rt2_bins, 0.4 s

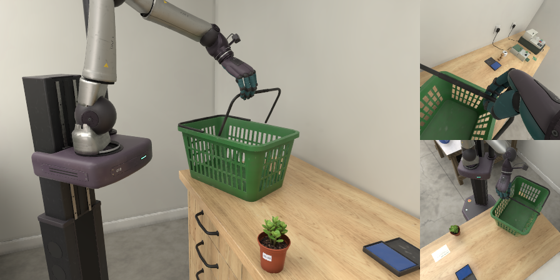R 419 349 386, 11 27 -96, 93 -37 0, 2, tips 16 39 123, 21 57 125, 4 56 124, -13 53 122, -27 57 110. Camera 713 -664 527, -38 88 -28, 92 40 0

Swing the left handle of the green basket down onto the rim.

0 173 110 78 129 127 128 255 128 128 128 127 127 128 128 127 128 128 127 128 128 128 128
